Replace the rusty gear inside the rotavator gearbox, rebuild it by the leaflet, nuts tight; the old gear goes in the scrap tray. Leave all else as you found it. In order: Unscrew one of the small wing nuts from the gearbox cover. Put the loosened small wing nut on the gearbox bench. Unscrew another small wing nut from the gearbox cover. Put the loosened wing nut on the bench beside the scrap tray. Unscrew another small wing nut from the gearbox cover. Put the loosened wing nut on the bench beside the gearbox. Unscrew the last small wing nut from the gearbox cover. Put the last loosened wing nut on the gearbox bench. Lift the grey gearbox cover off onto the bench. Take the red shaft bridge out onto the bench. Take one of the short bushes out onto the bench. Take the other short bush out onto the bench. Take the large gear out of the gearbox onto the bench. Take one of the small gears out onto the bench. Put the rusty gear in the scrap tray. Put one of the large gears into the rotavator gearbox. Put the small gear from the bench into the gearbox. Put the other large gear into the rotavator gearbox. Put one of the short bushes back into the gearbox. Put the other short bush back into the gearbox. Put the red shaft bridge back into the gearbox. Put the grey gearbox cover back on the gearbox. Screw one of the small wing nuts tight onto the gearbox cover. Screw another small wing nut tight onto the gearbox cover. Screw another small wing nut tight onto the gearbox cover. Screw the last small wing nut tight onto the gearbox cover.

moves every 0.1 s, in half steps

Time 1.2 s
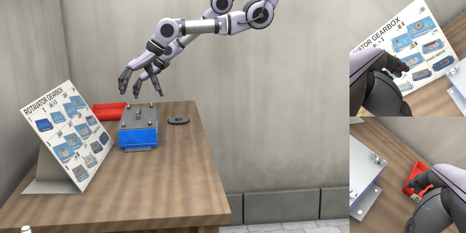C517 R461610697500600500400500496096t515488623i526605624m505606625r484606622l460602603e548513712 L463578585500600500600500503096t515512623i526395624m505394625r484394622l460398603e567522599

hold
R500490500500496500500
R500474500500492500500
R500452500500484500500
R500432500500476500500
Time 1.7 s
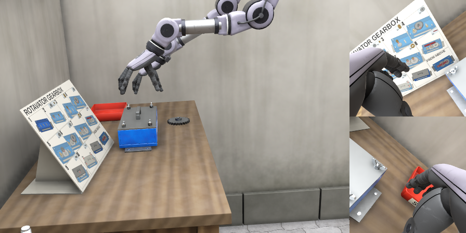C517 R461605697500600500400500490096t515488623i526605624m505606625r484606622l460602603e554517714 L464578585500600500600500503096t515512623i526395624m505394625r484394622l460398603e567522599

R500422500500474500500
R500424500500474500500
R500438500500478500500
R500458500498486499500
R500478500498492499500
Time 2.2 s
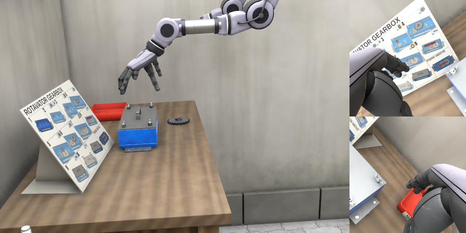C517 R461588697500600500405500470096t515488623i526605624m505606625r484606622l460602603e561520718 L463578585500600500600500503096t515512623i526395624m505394625r484394622l460398603e567522599

R500492500
hold
R500500500
hold
R498498499
R497496493500498504500
R492490483498494511500
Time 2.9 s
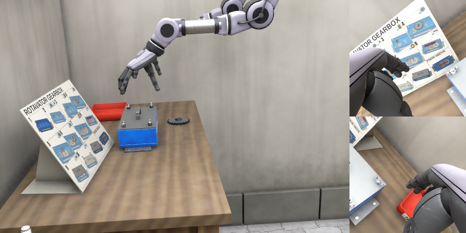C517 R461586696499600500405499468096t515488623i526605624m505606625r484606622l460602603e561520718 L463578585500600500600500503096t515512623i526395624m505394625r484394622l460398603e567522599

R487484472497492515500
R481474466496488521500
R477464461496486528500
R474456459497488534500
R471446457497490541500
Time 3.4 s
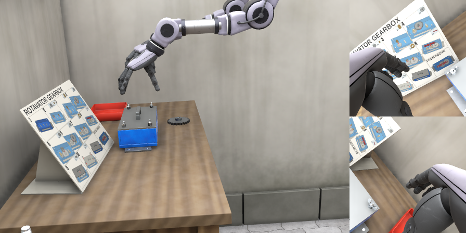C517 R456579688481598496411481460096t515488623i526605624m505606625r484606622l460602603e564522714 L463578585500600500600500503096t515512623i526395624m505394625r484394622l460398603e567522599

R469436463498494544500
R470426476500502548500
R469416492503510550500
R475410513506520549500
R481404540507534545500
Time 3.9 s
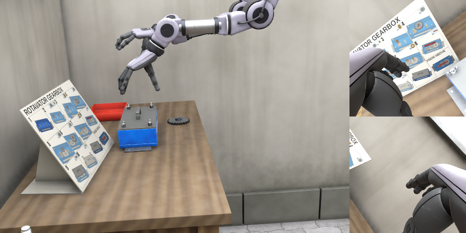C517 R446559682442582498426446460096t515488623i526605624m505606625r484606622l460602603e570525707 L464578585500600500600500503096t515512623i526395624m505394625r484394622l460398603e567522599

R494398572506548542500e538510467
R513400601503558533500e540510464
R535418618498564518500
R556434627491566506500
R574460622484562495500
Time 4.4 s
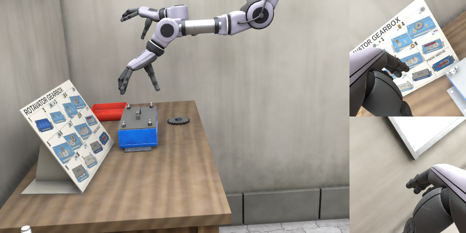C517 R451533710431564534432427498096t515488623i526605624m505606625r484606622l460602603e580527699 L463578585500600500600500503096t515512623i526395624m505394625r484394622l460398603e567521599

R585486608478556483500
R593510584474546474500
R594526554471534467500
R594538525468522460500
R590542501468510458500
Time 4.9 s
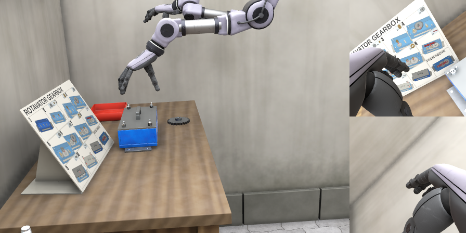C517 R476537730464586535422451540096t515488623i526605624m505606625r484606622l460602603e590528696 L463578585500600500600500503096t515512623i526395624m505394625r484394622l460398603e567521599

R583538482468498460500
R574532470471490464500
R565524461473486468500
R557518460477484473500
R548512462481482478500
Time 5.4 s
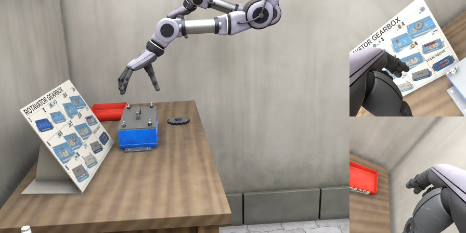C517 R496546721491599509409488540096t515488623i526605624m505606625r484606622l460602603e597528692 L463578585500600500600500503096t515512623i526395624m505394625r484394622l460398603e567521599

R538506467485482483500
R525502476489488488500
R516502486493492493500
R509502494
R503500499
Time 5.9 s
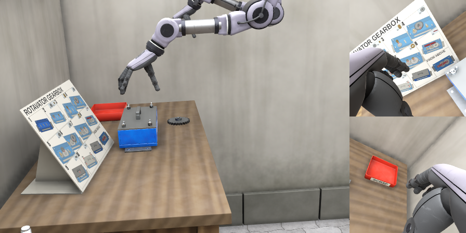C517 R503547715500600500405500531096t515488623i526605624m505606625r484606622l460602603e600528692 L463578585500600500600500503096t515512623i526395624m505394625r484394622l460398603e567521599

hold
hold
hold
B500500504
B500498512
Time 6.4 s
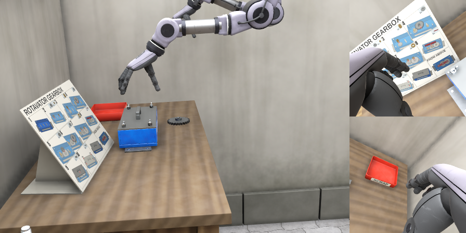C517 R502547714500600500405500530096t515488623i526605624m505606625r484606622l460602603e599528692 L464578584500600500600500504096t515512623i526395624m505394625r484394622l460398603e567521599

B500497522
B499496533
B499495542
B499493551
B499492559
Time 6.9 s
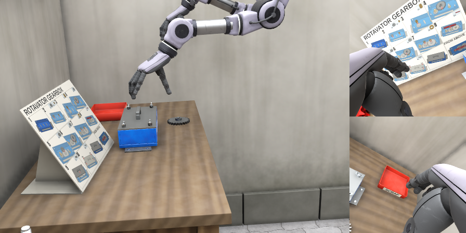C517 R494547700500600500401500516096t515488623i526605624m505606625r484606622l460602603e594528692 L476578566500600500598500519096t515512623i526395624m505394625r484394622l460398603e574522596

B499491565
B500491571
B500490576
B499490580
B499489583
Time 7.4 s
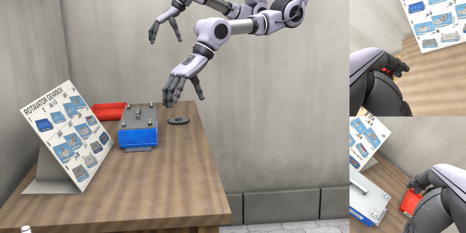C517 R485547672500600500401500488096t515488623i526605624m505606625r484606622l460602603e584528691 L504578537500600500589500545096t515512623i526395624m505394625r484394622l460398603e590521593

B499489581
B499490580
B499490579
B499490575
B500491570
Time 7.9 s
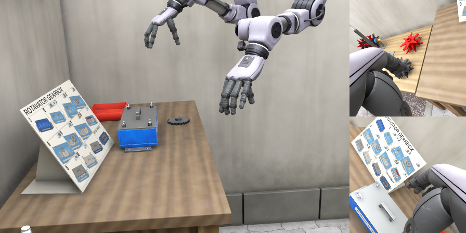C517 R484547641500600500408500460096t515488623i526605624m505606625r484606622l460602603e573528687 L541578517500600500572500569096t515512623i526395624m505394625r484394622l460398603e608522596

B500492564
B499492559
B499493551
B499495541
B500496532
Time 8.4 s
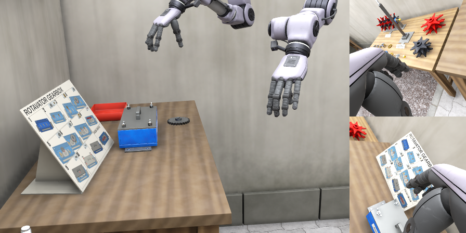C517 R489547620500600500418500443096t515488623i526605624m505606625r484606622l460602603e566528683 L568578510500600500558500582096t515512623i526395624m505394625r484394622l460398603e619522600

B500497523
B500499511
hold
hold
hold
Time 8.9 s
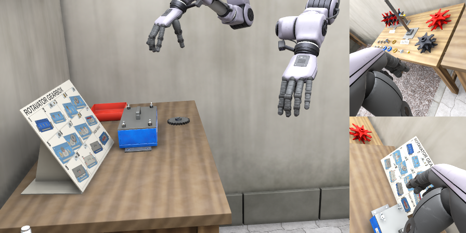C517 R490547617500600500420500441096t515488623i526605624m505606625r484606622l460602603e565528682 L572578509500600500555500583096t515512623i526395624m505394625r484394622l460398603e621521601

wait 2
R500502500 L500502500
R500512500e500512500 L500512500e500512500
R500526500e500526500 L500526500e500526500
R500538500e500538500 L500538500e500538500
R500546500e501542503 L500546500e500542500
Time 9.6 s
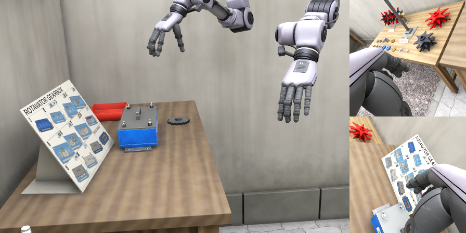C517 R490552617500600500420500441096t515488623i526605624m505606625r484606622l460602603e565533682 L572583509500600500555500583096t515512623i526395624m505394625r484394622l460398603e621526601

R500552500e501542506 L500552500e500542500
R500548500e501542503 L500550500e500542500
R500542500e500542500 L500542500e500542500
R500540500e500542500 L500540500e500542500
R500542500e500542500 L500540500e500542500
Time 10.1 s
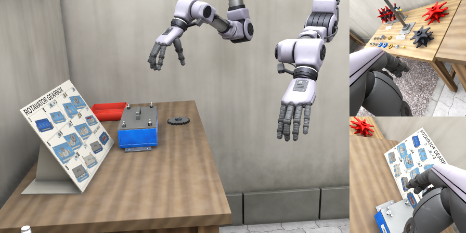C517 R490565617500600500420500441096t515488623i526605624m505606625r484606622l460602603e565544683 L572595509500600500555500583096t515512623i526395624m505394625r484394622l460398603e621537601

R500542500e500542500 L500542500e500542500
R500542500e500542500 L500542500e500542500
R500540500e500542500 L500540500e500542500
R500540500e500542500 L500540500e500542500
R500538500e501542498 L500540500e500542500
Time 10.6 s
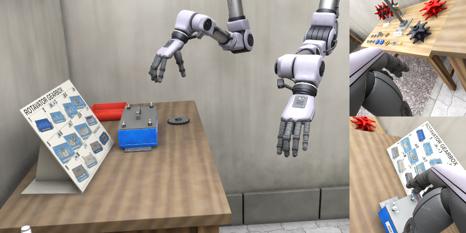C517 R490575617500600500420500441096t515488623i526605624m505606625r484606622l460602603e565555683 L572605509500600500555500583096t515512623i526395624m505394625r484394622l460398603e621548601

R500542500e500542500 L500542500e500542500
R500540500e500542500 L500540500e500542500
R500534500e499542497 L500532500e502542501
R500522500e499534494 L500522500e501536503
hold
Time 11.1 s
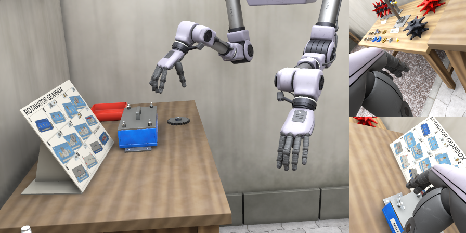C517 R490585617500600500420500441096t515488623i526605624m505606625r484606622l460602603e565566682 L572616509500600500555500583096t515512623i526395624m505394625r484394622l460398603e621559601

hold
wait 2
R500502500
hold
Rr500498500
Rr502475500l502490504
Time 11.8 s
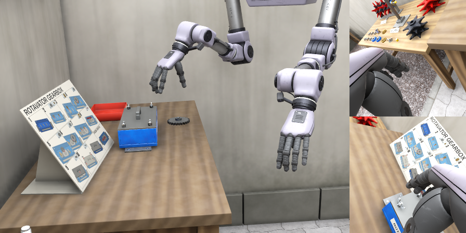C517 R490585617500600500420500441096t515488623i526605624m505606625r484606622l460602603e565566682 L572616509500600500555500583096t515512623i526395624m505394625r484394622l460398603e621560601

Rr505445484l508461504
Rr504441458l512439482
Rr502462446l510449455
Rr500489464l504477457
Rr500499484
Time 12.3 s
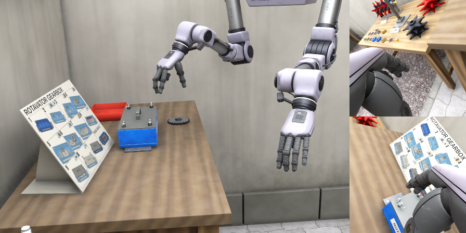C517 R490585617500600500420500441096t515488623i526605624m505606625r489540571l473536568e565566682 L572616509500600500555500583096t515512623i526395624m505394625r484394622l460398603e621560601

Rr500500495l500500493
R498502503t500501500l500500496
R491504518t500507502i500497501m500496500r500500498
R483506537t500501500i500499500m500498500r500499500
R472508558t500505501i500499500r500500501
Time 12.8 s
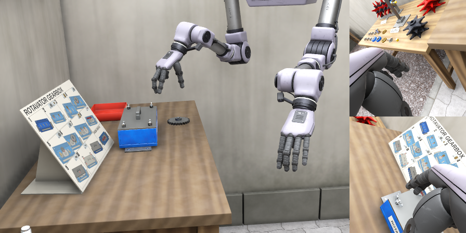C517 R488586621500600500420500441096t515492624i526603625m505604625r489540566l473538560e562567688 L572616509500600500555500583096t515512623i526395624m505394625r484394622l460398603e621560601

R467512569t500501500i500498500m500498500r500500501
R466510566t500504501i500497501m500498500
R473510556i500496501
R480506542t500502500i500496500m500496500
R485506531t500507501i500496501r500500499l500500499
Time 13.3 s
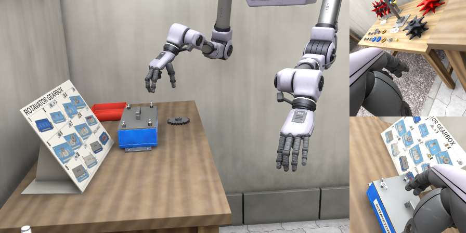C517 R480588636500600500420500441090t515495625i525599626m505601625r489540566l473538560e546564714 L572616510500600500555500583096t515512623i526395624m505394625r484394622l460398603e621560601

R485506526t500526502i499489502m500487501r500500497l500500498
R488504526t500501500i500499500m500498500r500500499l500499500
R488504526t500497499i500500499m500497500r500500501l500500501
R488504526t500491498i500503498m500498499l500500501
R486504525i500499499
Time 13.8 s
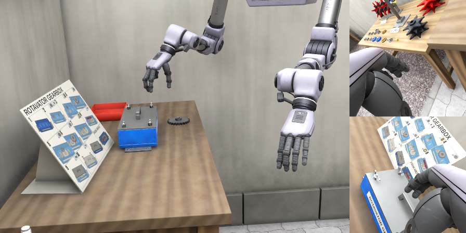C517 R477590643500600500420500441078t515502625i525595626m505594625r489540566l473538560e537557727 L572616509500600500555500583096t515512623i526395624m505394625r484394622l460398603e621560601

R488504523t500501499i500496500m500495500
R489504524t500503499i500495500m500496500
R488504526t500504500i500495500m500496500
R484506532t500504500i500495500
R478508541t500514500i500494500m500493499r500500498l500500498
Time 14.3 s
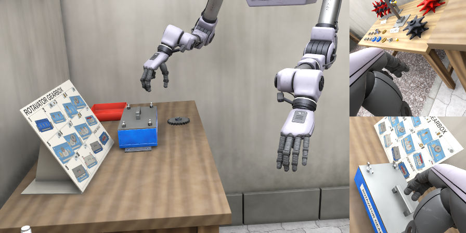C517 R474591650500600500420500441068t515505624i524588625m505587625r489540566l473538560e528547740 L572616509500600500555500583096t515512623i526395624m505394625r484394622l460398603e621560601

R471508555t501525498i499489500m500488499r500500497
R469510563t500498500i500501500m500501500r500500501l500500501
R475508550i500503500r500500502l500500501
R486504529m500507501r500500502
R495502511
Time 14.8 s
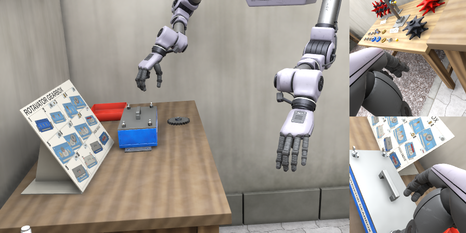C517 R467593663500600500420500441063t515508625i524586625m505586625r489540566l473538559e505515753 L572616509500600500555500583096t515512623i526395624m505394625r484394622l460398603e621560601

hold
hold
hold
R497512508500510500500t500502500i500498500m500498500
R497524512500518500500t500510500i500496500m500496499r500500499
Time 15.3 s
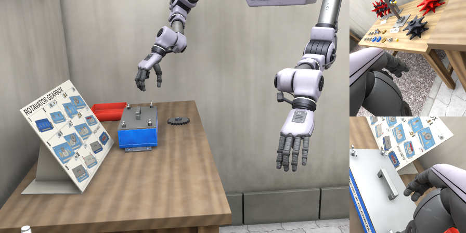C517 R466594664500600500418500443064t515507624i524586625m505586625r489540566l473538559e506517753 L572616509500600500555500583096t515512623i526395624m505394625r484394622l460398603e621560601

R500532514501522498500t500502500i500499500m500499500r500500499
R497530512500524500500t500503500i500497500m500497500r500500499
R495522511500524500500t500503500
R500514507500522500500t501519498i499490500m500491499r500500498l500500498
R498510506502522501500t500501500i500498500m500498500r500500501l500500501
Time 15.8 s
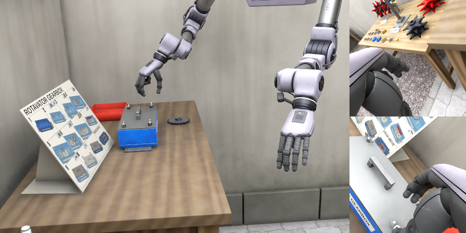C517 R466600667500600500408500461048t515517624i523580626m505581625r489540565l473538559e521533751 L572616509500600500555500583096t515512623i526395624m505394625r484394622l460398603e621560601

R500510504502520501500t499500500i500497500m500497500l500500501
R498510503500520500500t500499500i500498499
R497512505500520500500t501514498i499492499m500493499r500500498l500500498
R498510506500520500500t500499500i500499500m500499500r500501500l500499500
R500510507500520500500t500499501i500498501m500497501r500500501l500500501
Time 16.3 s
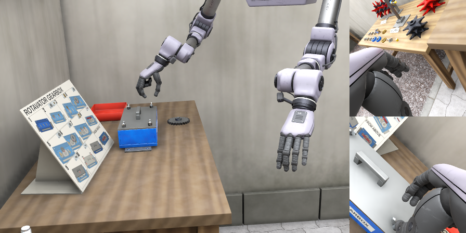C517 R466603668501600500402500479033t516525623i523573625m505575625r489540565l473538559e528542746 L572616509500600500555500583096t515512623i526395624m505394625r484394622l460398603e621560601

R497516508502520501500t500499500m500499500r500500501l500500501
R496522509502520501500t501518496i499491498m500492498r500500498l500501498
R498524511500516500500t500501500i500498500m500499500r500500499l500500499
R497522512500514500500t500502500i500497500m500498500
R497514508t499491502i500503501m500501501r500500501l500500501
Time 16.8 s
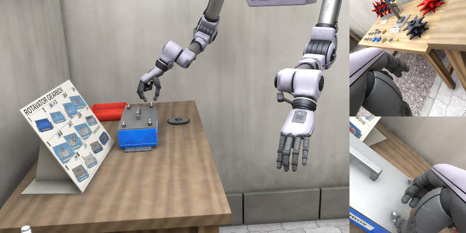C517 R465608671500600500400500495029t516527623i523570625m505572625r489540565l473538559e534548741 L572616509500600500555500583096t515512623i526395624m505394625r484394622l460398603e621560601

Rr500500501l500500501
hold
hold
R500516500t500502500i500498500m500499500
R503530499500498500500t501506499i500497499m500498499
